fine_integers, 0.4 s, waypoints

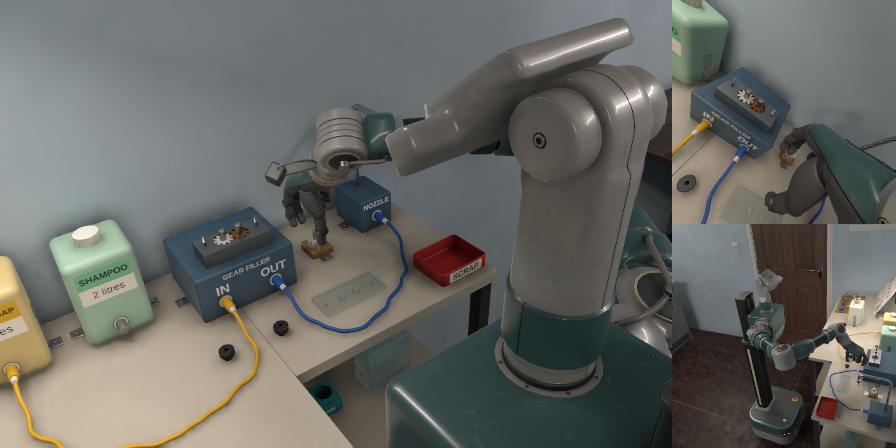R 608 -92 944, 0 0 -100, 100 0 0, 63, tips 15 8 124, 23 86 125, 6 86 125, -10 41 65, -21 40 59. Base. Camera -149 300 1491, 73 -43 -54, -55 -83 -7
60773,-9214,94439,-22192,-22224,87,6286,1497,803,12428,2327,8580,12532,641,8598,12509,-961,4055,6494,-2129,3957,5871,0,0,0

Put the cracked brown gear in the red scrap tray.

66839,-3325,97247,-22211,-22239,67,6257,1482,819,12429,2333,8608,12533,637,8672,12506,-962,4054,6634,-2129,3858,5971,-1,10,0
